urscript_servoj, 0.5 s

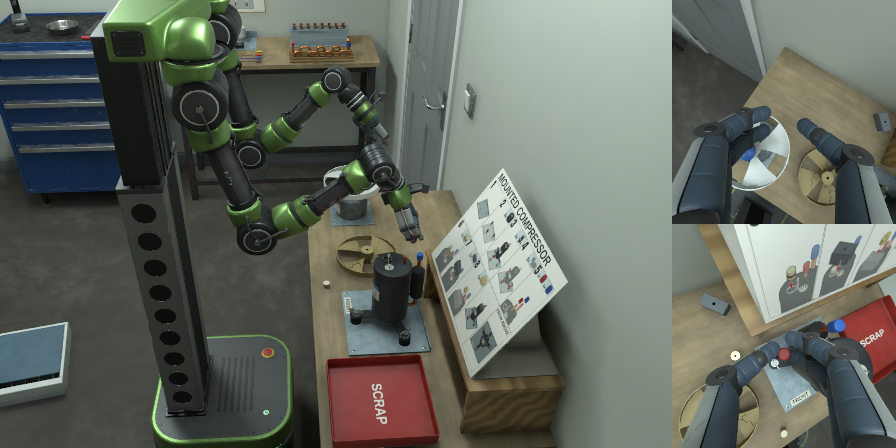R joints -4 9 117 16 -92 107, 587 -209 1051, 38 -36 -85, -35 -91 22, 7, tips 0 -13 146, 12 10 146, -12 12 147. L joints -4 4 134 20 -91 118, 543 192 1119, 47 24 -85, 46 -89 0, 29, tips 0 23 146, 12 -22 146, -12 -22 147. Torso joints 711. Base. Camera 284 -1480 2017, 6 81 -59, 100 -7 1
servoj([-0.0686, 0.1579, 2.0382, 0.2776, -1.6018, 1.8700]) # right
rq_move(241) # right
set_thumb([0.000, -0.013, 0.146]) # right
set_index([0.012, 0.010, 0.146]) # right
set_middle([-0.012, 0.012, 0.147]) # right
servoj([-0.0646, 0.0711, 2.3309, 0.3467, -1.5898, 2.0653]) # left
rq_move(197) # left
set_thumb([0.000, 0.023, 0.146]) # left
set_index([0.012, -0.022, 0.146]) # left
set_middle([-0.012, -0.022, 0.147]) # left
set_torso([0.711])
set_base([0.000, 0.000, 0.0000])

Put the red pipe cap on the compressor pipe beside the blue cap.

servoj([0.0766, 0.1825, 2.0949, 0.2033, -1.6572, 1.9825]) # right
rq_move(245) # right
set_thumb([0.000, -0.012, 0.145]) # right
set_middle([-0.012, 0.010, 0.146]) # right
rq_move(196) # left
set_thumb([0.000, 0.024, 0.146]) # left
set_index([0.012, -0.023, 0.146]) # left
